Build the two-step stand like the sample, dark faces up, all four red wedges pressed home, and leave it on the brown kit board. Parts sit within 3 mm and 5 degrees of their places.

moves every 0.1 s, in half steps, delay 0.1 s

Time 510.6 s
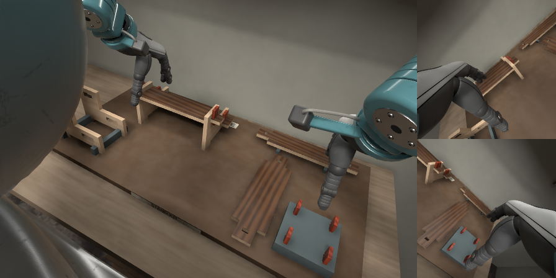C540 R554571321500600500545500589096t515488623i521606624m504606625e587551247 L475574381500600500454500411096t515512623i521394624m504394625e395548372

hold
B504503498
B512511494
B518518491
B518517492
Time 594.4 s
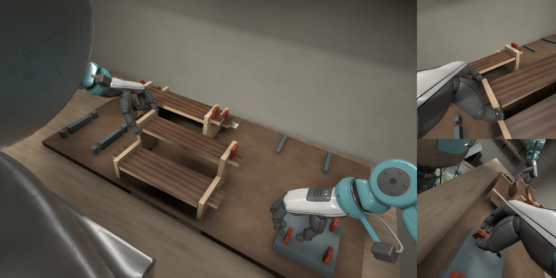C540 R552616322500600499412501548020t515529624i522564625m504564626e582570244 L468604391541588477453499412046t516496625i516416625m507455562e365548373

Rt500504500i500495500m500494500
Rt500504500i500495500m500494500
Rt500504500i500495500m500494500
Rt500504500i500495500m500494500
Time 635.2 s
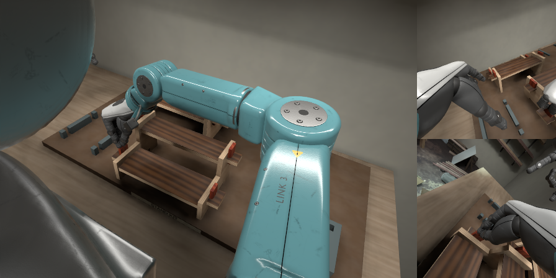C540 R456609373499600500411499546000t514547622i523550625m503547624e536554321 L426576402541589478454499411067t515509624i515398625m506457574e339555349

R502528499t502512495i497490496m501498499e500528500
R502530499t503515494i497487494m501496498e500528500
Rt504516493i497486494
Rt503517493i496484493m501495498
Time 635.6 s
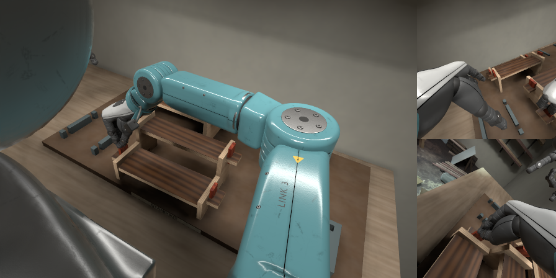C540 R456609373499600500411499546000t515548622i525549625m504548624e536557321 L426576402541589478454499411067t515509624i515398625m506457574e339555349

Rt503518492i494484493
Rt504518491i496483492m501495497
Rt503509497i499491496m500498499
R503522501t503510496i499490495m500497499
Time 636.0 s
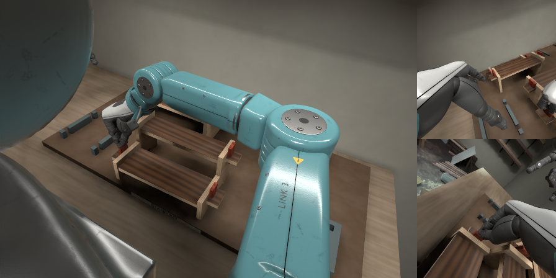C540 R456609373499600500411499546000t514549622i521549625m505548624e536557321 L426576402541589478454499411067t515509624i515398625m506457574e339555349

R503512501t504514494i498487494m500496498
R510498498t504517492i498485493m501495498
R524484489t504519491i498483492m501494497
R553480476t506523488i499477489m501492496
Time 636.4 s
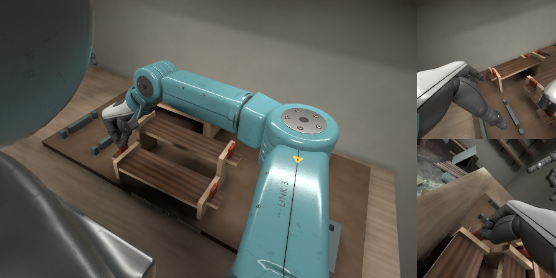C540 R458608372500600499411500546000t513549622i520551626m504549624e538556320 L425576403541589478454499411067t515509624i515398625m506457574e339555349

R577484461t504518491i499483492m500493497
R593492453t504517492m500494497e586494448
R597498451t504516492i498486493e586496439
R598500449e581502432
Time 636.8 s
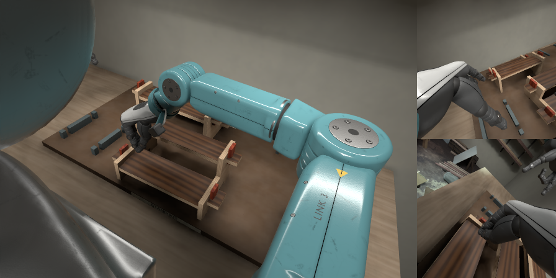C540 R475605364500600500411500546000t513549622i521549625m504549624e556555309 L426576403541589478454499411067t515509624i515398625m506457574e339555349

R599502448t505518491i498485493m501494497e578506425
R600500450t504514494i497489495m501495498e570506422
R598500451t502507496i499493497m500497499e562506419
R595502452t502501499i501497499m500499500e554506416
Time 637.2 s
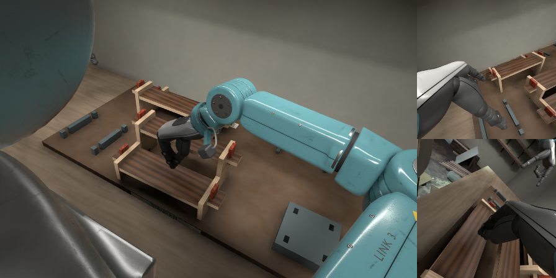C540 R496605353500600500411500546000t513549622i520549625m504549625e572556292 L426576402541589478454499411067t515509624i515398625m506457574e339555349

R586506456t501495500i502500500m499502501e542508424
R561512470499498498500e526510446
R536518483497496499500e512512473
R517520494t499496500i501500500e504510489
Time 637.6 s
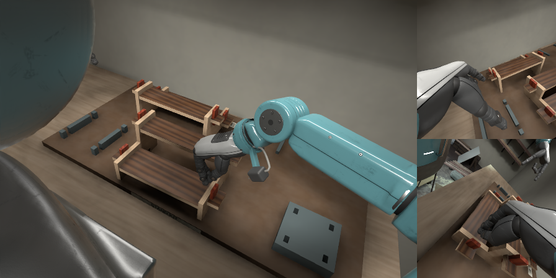C540 R512607345500600500411500545000t514547621i523550625m503549625e578558280 L426576402541589478454499411067t515509624i515398625m506457574e339554349

R506520499500498500500e501508497
R500520500m499503502
R499524498i500501501
R501526497
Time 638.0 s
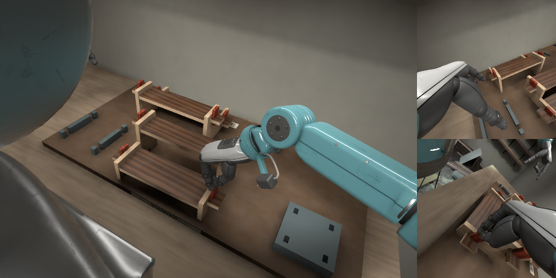C540 R513609345499600500410499544000t514546621i524549625m503547623e578559279 L425576402541589478454499411067t515509624i515398625m506457574e339555349

R504526498t501512495i499492497m499500501
Rt504527486i497481490m500494498
Rt506535479i496476485m501491495
Rt506532480i496477486m501492496
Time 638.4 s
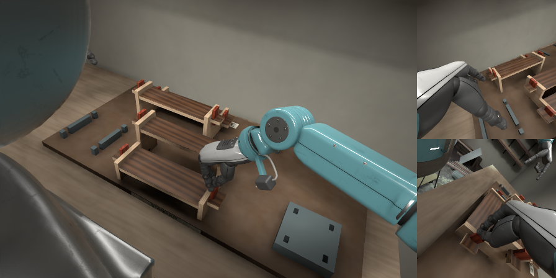C540 R513609345499600501410499544000t513550619i521547624m503546622e578559279 L425576402541589478454499411067t515509624i515398625m506457574e339555349

R505526498i499477486m501491496
R503524497t506531480i497475485m499489495
R502518495496498500500
R502508495
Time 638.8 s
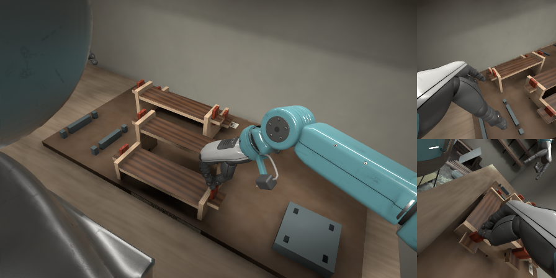C540 R513609345500600501410499544000t514550620i521546624m506548623e578559279 L425576402541589478454499411067t515509624i515398625m506457574e339555349

R502486495t507532480i496474485m500488495
R503458497t505526484i497479488m500491496
R501430502t502515491i499488494m499495498
R501422506t500496501i501501501m499502502
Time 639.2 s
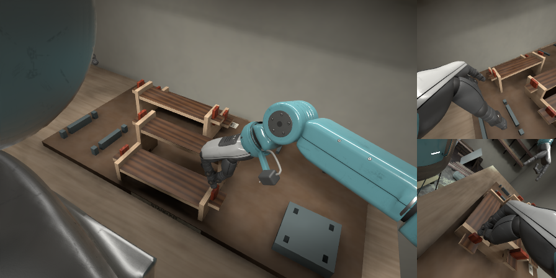C540 R514603344500600500410500544000t513552620i521547624m504547623e578556279 L426576402541589478454499411067t515509624i515398625m506457574e339555349

R510434526t501501498i503498499m500500501e489466520
R525454550t502498499i506501500m501500501e484474532
R534480570t500494501i503503501m500502502
R537500576t498495500
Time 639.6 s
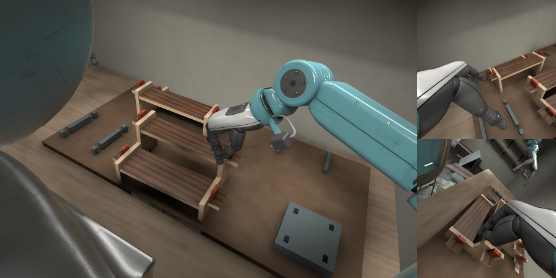C540 R517590352500600499410500543000t513549620i523546624m503548624e575551285 L426576402541589478454499411067t515509624i515398625m506457574e339554349

R528514557
R517518532t498495501i502504502
R509520509t497495501m499504502
R503518501
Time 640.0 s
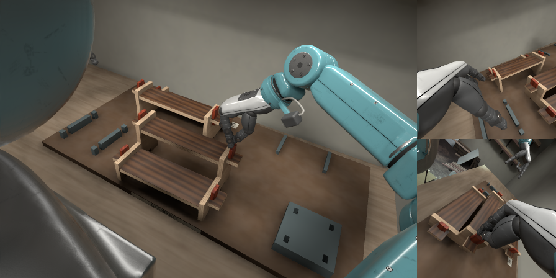C540 R522593362499600499410500543000t514548619i524547625m503548624e573554290 L426576403541589478454499411067t515509624i515398625m506457574e339554349

R501520497i502502501m499504502
R501524497t497495501i502503501m499504503
R504526498t496495500i502505502
R504528498497502499500i502506502
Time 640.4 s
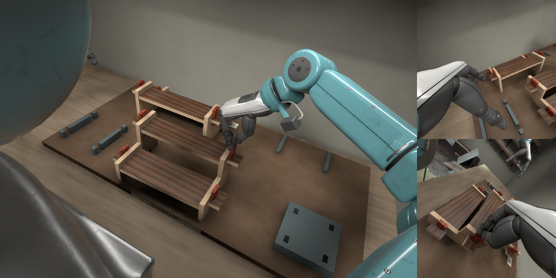C540 R522594363499600501410499543000t514547619i524546624m503546623e573554290 L425576402541589478454499411067t515509624i515398625m506457574e339554349

Rm498506504
Ri501501501
Ri500501500
Rt496497501i499500500m498508506
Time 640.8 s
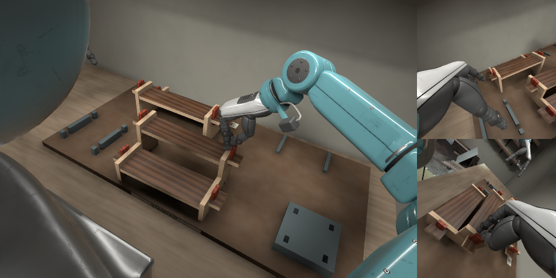C540 R522594363500600501410499544000t514546618i526551626m504544621e573554290 L425576402541589478454499411067t515509624i515398625m506457574e339554349

Rt496498500i499500500m497508506
R505518496t496491502i499503501m497513507
R505510496t496478502i499514502m496523507
R505494496t496470502i499522501m497531507
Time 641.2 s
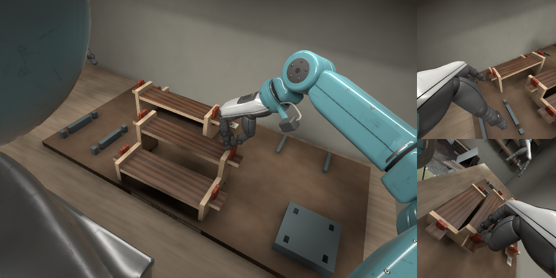C540 R522594362500600500410500544000t513540619i525556627m503548622e573554290 L426576402541589478454499411067t515509624i515398625m506457574e339554349

R504478494500504500500i498517500m498530506e505482491
R507460481500510500500t500488501i498512499m500521502e512470477
R515446465500518500500i498505499m502506499
R525442444501528502500t502501502m502500499
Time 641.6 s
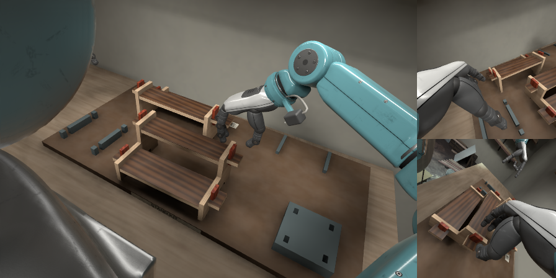C540 R524586358500600500414500551045t511516621i523574627m501578628e576549285 L426576403541589478454499411067t515509624i515398625m506457574e339555349

R532444430500536500500t502501502i499501499m501498499
R539446421500542500500t502501501m501498499
R539448416498544501500t502501501
R536454424498540501500m501499499
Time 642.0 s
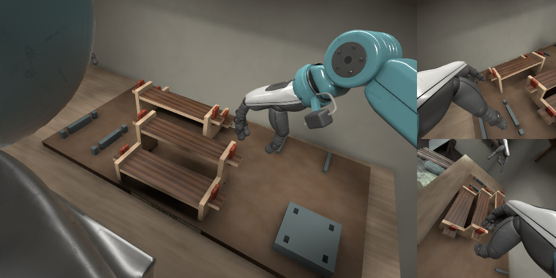C540 R532574342500600501433500574043t513517623i522575626m503576626e582544264 L426576402541589478454499411067t515509624i515398625m506457574e339555349

R531462438498532501500t501501501
R521474455497524499500
R514482472497516499500t501501501
R507492486t501501501i499499500m501499500
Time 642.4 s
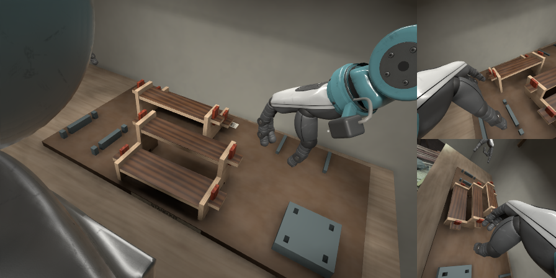C540 R537568331500600500448500586042t514518624i522575626m504575626e583543252 L426576402541589478454499411067t515509624i515398625m506457574e339555349

R503498497
hold
hold
hold
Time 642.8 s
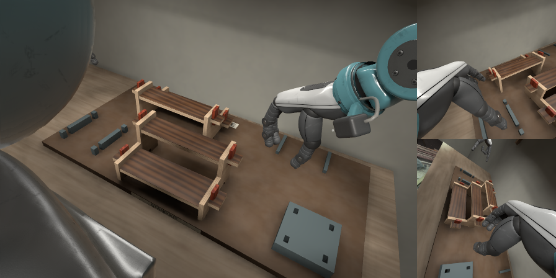C540 R537568331500600500449501586040t515519624i521574626m505574626e583543252 L426576403541589478454499411067t515509624i515398625m506457574e339555349

hold
hold
hold
hold
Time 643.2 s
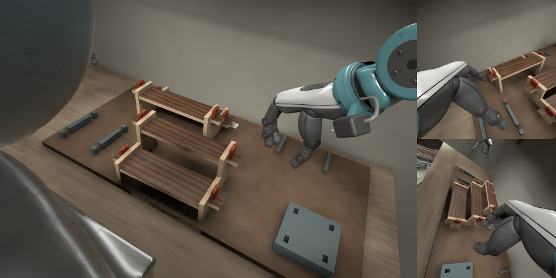C540 R537568331500600499449501586040t515519624i521574626m505574626e583543252 L426576403541589478454499411067t515509624i515398625m506457574e339555349

hold
hold
hold
hold
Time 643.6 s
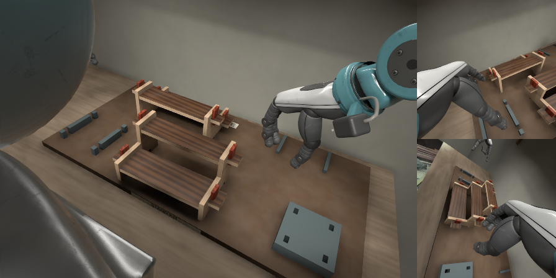C540 R537568331500600499449501586040t515519624i521574626m505574626e583543252 L426576402541589478454499411067t515509624i515398625m506457574e339555349

done
